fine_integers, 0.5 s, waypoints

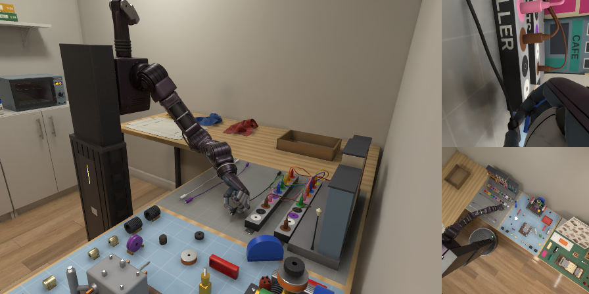R -44 -656 26, -64 -17 -75, 25 -97 0, 2, tips 15 29 90, 15 49 92, 6 37 53, -9 36 47, -18 35 43. Base. Camera -612 -1045 490, 74 58 -35, 63 -78 3
-4445,-65580,2560,28335,3640,-10736,186,1471,2883,9028,1548,4920,9163,568,3739,5314,-878,3576,4733,-1802,3479,4327,0,0,0

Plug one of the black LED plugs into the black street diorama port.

-2528,-67401,8032,30443,715,-7162,35,1569,3679,8627,1646,4275,8813,569,3741,5305,-801,3525,4770,-1802,3479,4227,-40,-5,-3
